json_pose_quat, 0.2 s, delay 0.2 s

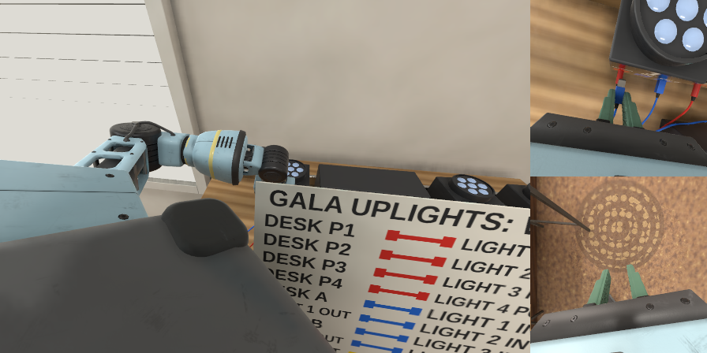R 328 -614 197, 29 -15 -95, -47 -88 0, 30. L 464 419 81, 24 22 -95, 68 -73 0, 14. Base. Head 52 40. Camera 149 67 578, 47 60 -64, 79 -62 0
{"right": {"position": [0.328, -0.614, 0.197], "rotation": [0.038, 0.956, -0.241, 0.161], "gripper": 0.030}, "left": {"position": [0.464, 0.419, 0.081], "rotation": [0.062, -0.917, -0.363, -0.153], "gripper": 0.014}, "base": [0.000, 0.000, 0.000], "head": [0.908, 0.698]}

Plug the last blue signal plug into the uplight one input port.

{"left": {"position": [0.497, 0.400, 0.059], "gripper": 0.000}}
